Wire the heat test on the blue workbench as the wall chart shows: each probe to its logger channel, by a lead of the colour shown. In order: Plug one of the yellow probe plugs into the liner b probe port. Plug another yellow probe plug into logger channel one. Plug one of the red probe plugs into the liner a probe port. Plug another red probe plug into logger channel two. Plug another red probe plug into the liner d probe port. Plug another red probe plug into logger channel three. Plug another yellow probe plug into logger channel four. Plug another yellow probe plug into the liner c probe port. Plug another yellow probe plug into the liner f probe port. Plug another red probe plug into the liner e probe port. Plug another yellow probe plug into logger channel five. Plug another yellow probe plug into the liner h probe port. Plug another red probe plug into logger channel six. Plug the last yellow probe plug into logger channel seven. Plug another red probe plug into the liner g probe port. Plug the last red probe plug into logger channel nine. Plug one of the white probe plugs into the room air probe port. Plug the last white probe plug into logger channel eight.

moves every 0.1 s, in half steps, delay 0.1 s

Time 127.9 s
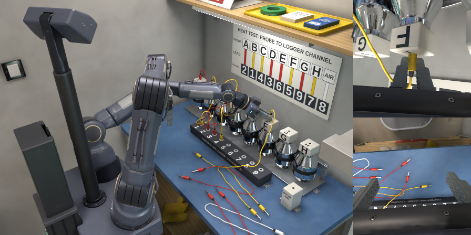C532 R474673525500600500446500584110e473603447 L594701561583555494507500600013e467662571

L434450501501500502500e449440532
L426464497501498510500e449442524
L422486490502496520500
L419516481502494535500
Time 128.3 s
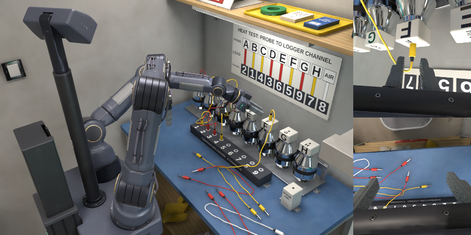C532 R473672525500600500446500584110e473603447 L581693561582557495507500600025e456649577

L417540473502492547503
L415554467500492554500
L414558466500490554504
L412558466500490556500e521502479
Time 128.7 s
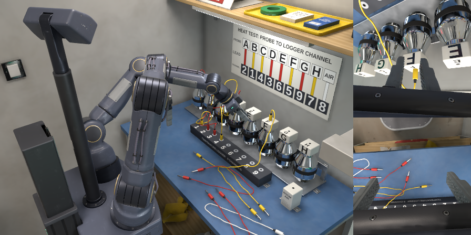C532 R474672525500600500446500584110e473603447 L564700557561579499501500600025e453641574

L412558466499492557500
L410560465497490557500
L412558466496490556500
L410560465495490558500
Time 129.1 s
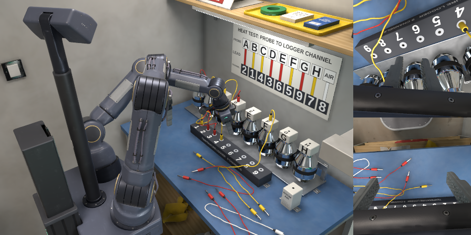C532 R474672525500600500446500584110e473603447 L545712550525597502494500600029e456641570

L412558466494492556503
L412558464492492557500
L414558466492490555500e537554491
L424560471492490550500e536562493
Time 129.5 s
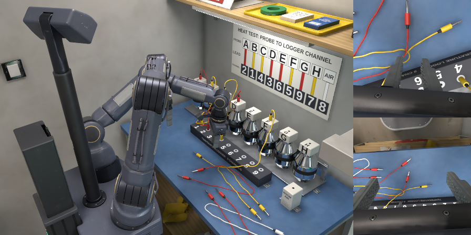C532 R474672525500600500446500584110e473603447 L527725543484599498487500599029e463647566

L437560477493492544500
L459562483493494538500
L479560492494496529500
L493548496497498518500
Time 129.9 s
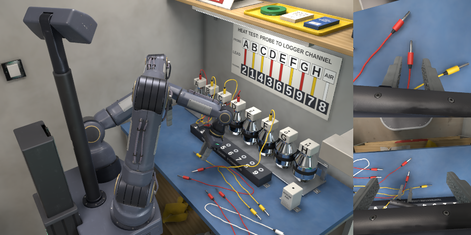C532 R474672525500600500446500584110e473603447 L514738539453588491480500598032e470660564

L498530499499498509500
L498514499499498504500
hold
hold
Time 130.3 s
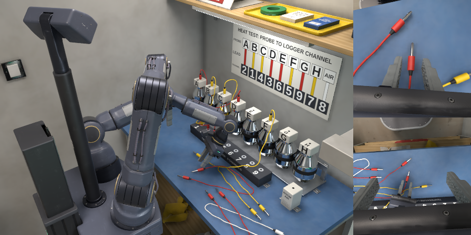C532 R474672524500600500446500584110e473603447 L513745538445583488479500598032e474669562

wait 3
L500500500
hold
L500498500
hold
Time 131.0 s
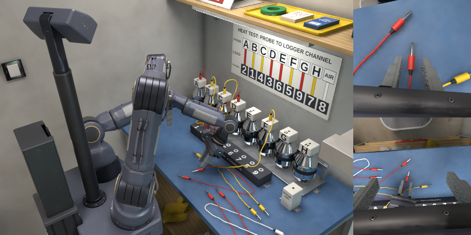C532 R474672524500600500446500584110e473603447 L513746538445583488479500598032e474669562

hold
L498512499502500493496
L496522499504500484493
L496528499504500484500
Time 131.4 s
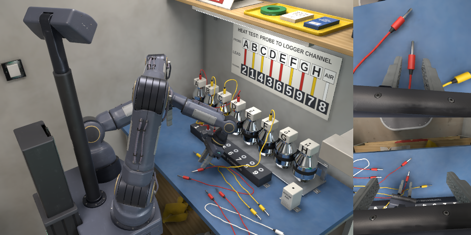C532 R474672524500600500446500584110e473603447 L513747538448585489479500598032e474668562

L498530499503500489500
L498528499
L498518499499498498500
L498508501
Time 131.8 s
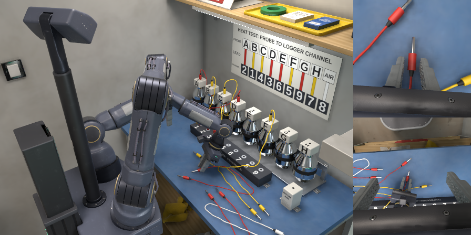C532 R474672524500600500446500584110e473603447 L513753538454588490479500598025e472668564

hold
hold
L499498498500500500475
hold
hold
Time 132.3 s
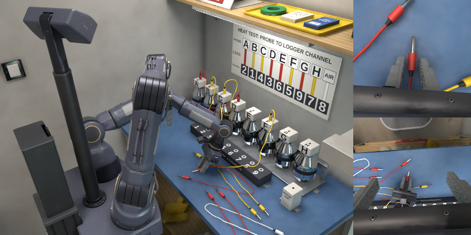C532 R474672525500600500446500584110e473603447 L513754538454588489478500598025e472668565

hold
hold
hold
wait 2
L498486499501500496500
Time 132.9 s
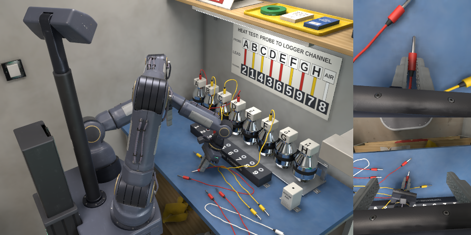C532 R474672525500600500446500584110e473603447 L513754538454588489478500598013e472668565

L498472499502500493500
L500450500502500487500e478458517
L502432501505500482500e468442520
L514418510507500475500
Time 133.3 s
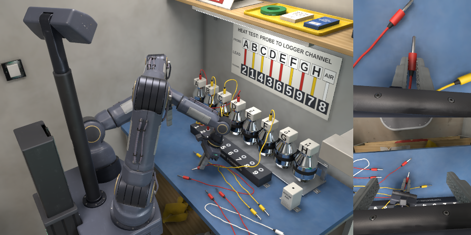C532 R474672524500600500446500584110e473603447 L513748538459591491478500598013e470663567

L527410519506500471500
L545404530506500465500
L557402541509498460500
L560404545511498459500
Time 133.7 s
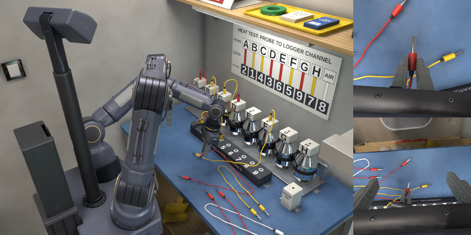C532 R474672524500600500446500584110e473603447 L519730542479598495478500598013e461647569

L559404543511500459500e461456508
L559404543511500459500e463464509
L562404546510500457500
L566412547510500457500
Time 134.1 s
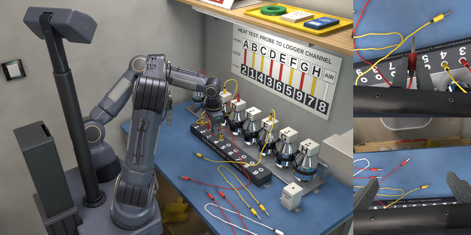C532 R474672525500600500446500584110e473603447 L532710552509600502477500597013e452637571

L570420550509500455500
L575436553511498453500
L579450553512498450500
L583456554511500448500
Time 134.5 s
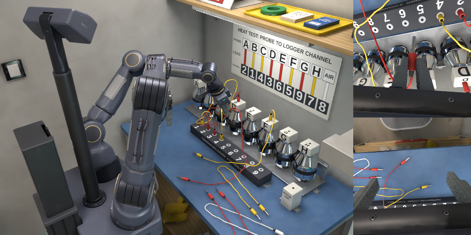C532 R474672525500600500446500584110e473603447 L547693563541591509477500597013e447632572

L583458554512500450500e502514512
L579468553511498455500e512522511
L575482548509498462500
L567502542506500473500
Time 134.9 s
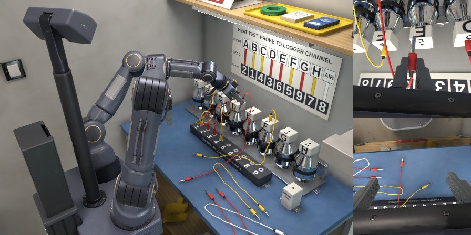C532 R474672525500600500446500584110e473603447 L565684574569570517476500597013e447634574

L559518534505500482500
L544528526
L528528517501500496500
L513522509501500496500
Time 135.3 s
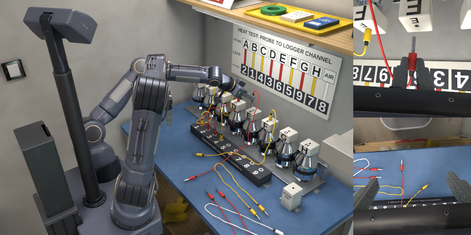C532 R474672525500600500446500584110e473603447 L578687583578559519476500597013e454642574

L503516503
hold
hold
hold
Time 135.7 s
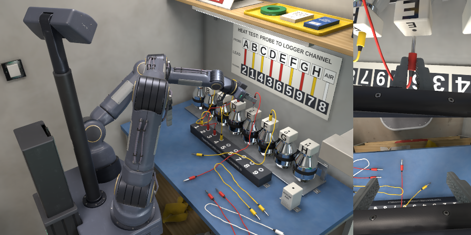C532 R473672525500600500446500584110e473603447 L580690584579558519476500597013e455644574

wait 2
L498502499
L499506498
L499510498
L499510498
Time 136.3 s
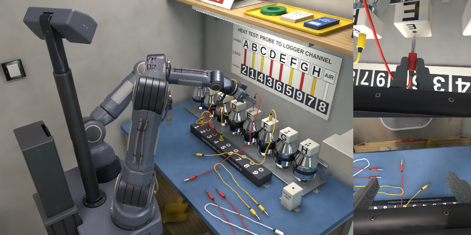C532 R474672525500600500446500584110e473603447 L580691584579558519476500597013e456645574

L498508499
L498508499
L498510499
L498512499
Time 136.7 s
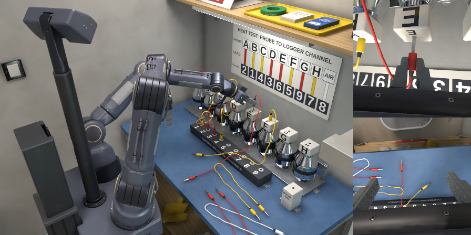C532 R474672525500600500446500584110e473603447 L580693584579558519476500597013e456645574

L497514497
L498510499
L495510497
L496514499
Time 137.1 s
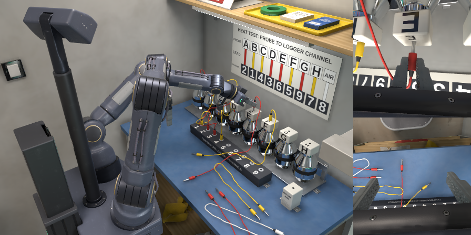C532 R474672525500600500446500584110e473603447 L580696584580557519476500597013e456646574

L498516499
L498518499
L495516497
L497518497
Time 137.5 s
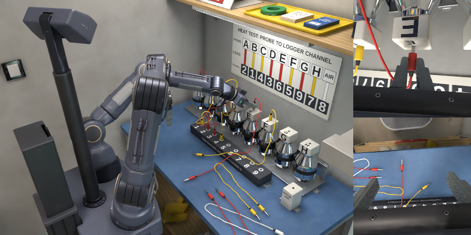C532 R473672525500600500446500584110e473603447 L580697584580557519476500597013e457646574

L498522499
L498526499
L498528499
L498532499
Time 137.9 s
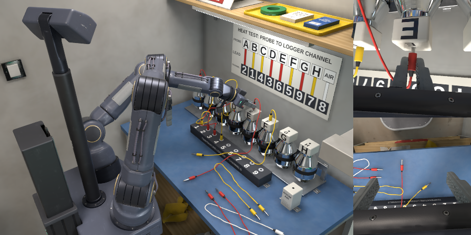C532 R473672524500600500446500584110e473603447 L580698584581556519476500597013e457646574

L497528497
L497526497
L497526497
L497528497
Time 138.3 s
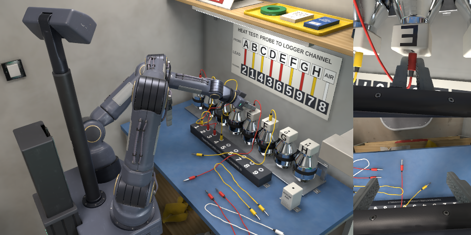C532 R473672525500600500446500584110e473603447 L580701584581556520476500597013e457646573

hold
hold
L498514499499500504513e500512508
L497500497500500500500
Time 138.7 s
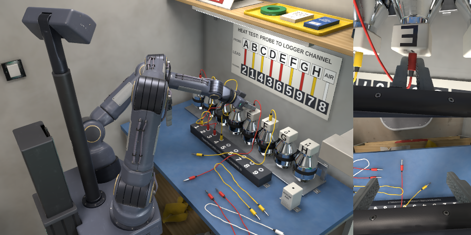C532 R473672524500600500446500584110e473603447 L580701584581555520476500597013e457646573

L488492495
L477480492
L459462488
L441454485
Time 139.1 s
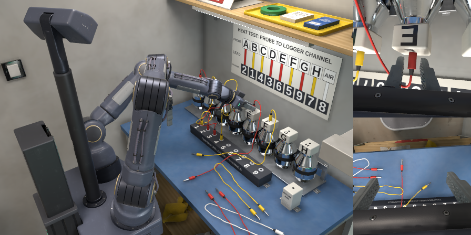C532 R474672525500600500446500584110e473603447 L578699583581555520476500597026e455644574

L426456485499500504500
L414464484498502507500
L398480487498502513500
L384492489495502518500
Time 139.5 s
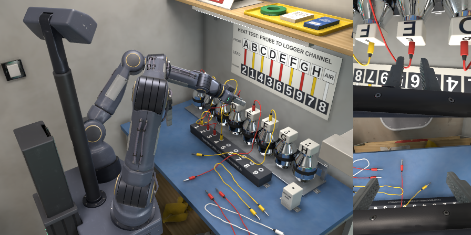C532 R473672525500600500446500584110e473603447 L563690580580557519477500597026e442630574

L376498490494504523500e408466522
L372502491495504525503e408472520
L372504491495504525500
L373506489494504523500
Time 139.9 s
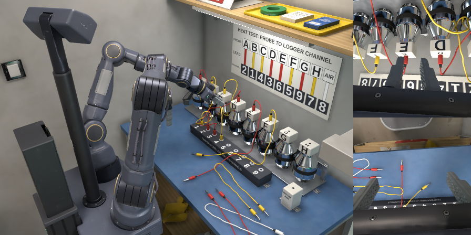C532 R473672525500600500446500584110e473603447 L538690579571569516478500598026e423621576

L373506489494504523500
L374504490495504525500
L374504490495504525500
L374504490495504525500
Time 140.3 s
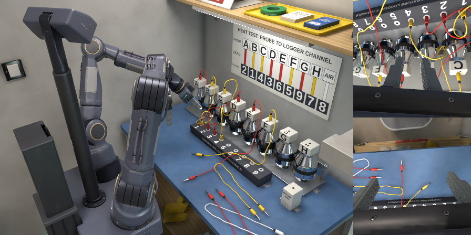C532 R473672525500600500446500584110e473603447 L511691577559580512481500598029e403615573

L374504490497506524500
L373502489497506524503
L375502488495504525500
L373504489495504525500
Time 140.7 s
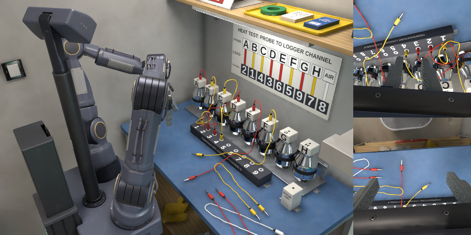C532 R473672525500600500446500584110e473603447 L484692575545589508484500599029e386608559

L374504490497504524500
L374502490497504524500
L380502491496504522500
L388502490496504522500
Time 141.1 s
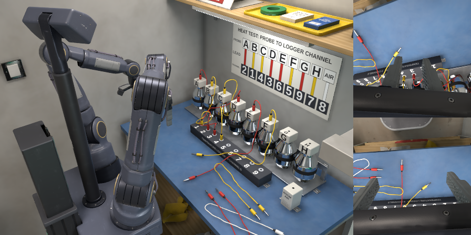C532 R473672525500600500446500584110e473603447 L457693574530595505486499599032e379603535

L414500493497504518500e492502440
L442500495497502511500
L470500497
hold
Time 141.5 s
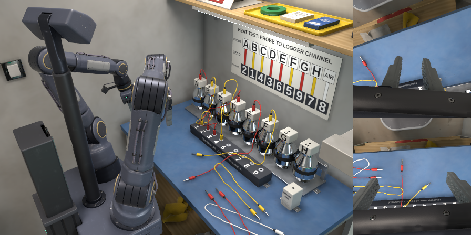C532 R473672525500600500446500584110e473603447 L439693572519598502488500599032e376604521

hold
hold
R500500500
R502504506500502500500
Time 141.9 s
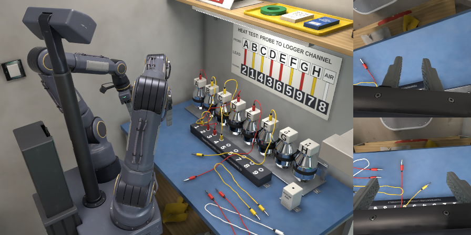C532 R473672525500600500446500584110e473603447 L437693572518598502488501599032e376604521

R507510517499506502500
R516520531499512504500e519508536
R524530543500516506500e532514549
R531542553499520509500e540522561
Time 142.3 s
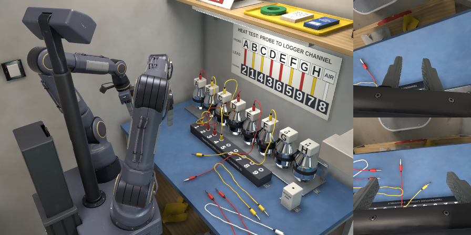C532 R475675528498600499449500586110e475604452 L437693572518598502488500599032e376604521

R535552560500524513500e548530567
R542566569498528515500e560542572
R548576569500532519500e570554571
R554586567501536523500e579568566
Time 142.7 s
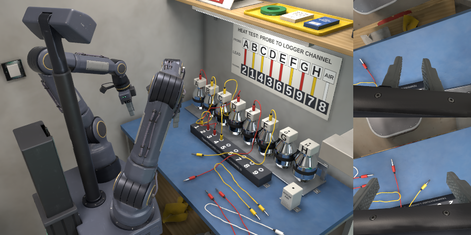C532 R483686541489599499465498594110e485610466 L437693572518598502488500599032e376604521

R557590562501538525500e583578554
R559598557501540525500e587590545
R559598549502542527500e585596533
R558598541502544529500e583600519
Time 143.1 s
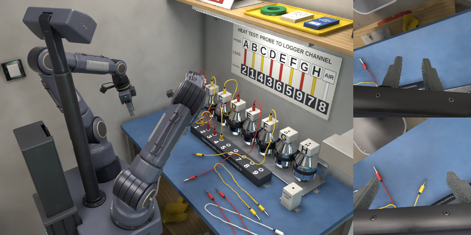C532 R495705556472596503493495600110e503627479 L437693572518598502488500599032e376604521

R556594533502544527500e576600508
R551584524501540525500e563594500
R545574518503536522500e551584495
R538562509501530518500e541572490
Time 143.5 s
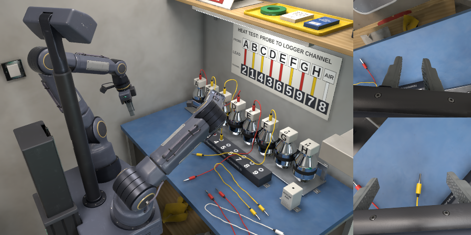C532 R507726563456589515525496597110e518648482 L437693572518598502488500599032e376604520

R529546506500524515500e529556491
R520530502501516510500e519538492
R508514500
R502504499
